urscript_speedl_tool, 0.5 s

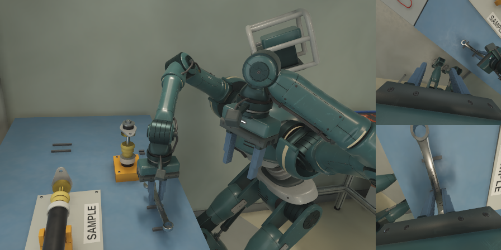R -37 550 690, -1 100 0, -94 -1 -35, 18. L 144 322 529, -2 100 1, -66 -1 75, 57. Base. Camera 603, 4 41 91, 99 -10 0

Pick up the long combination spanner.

speedl(in_tool([-0.059, 0.019, -0.126, 0.00, -0.01, -0.71]), a=5) # right
rq_move(255) # right
speedl(in_tool([0.000, 0.000, 0.000, 0.00, 0.00, 0.00]), a=5) # left
rq_move(122) # left
set_base([0.000, 0.000, 0.000])
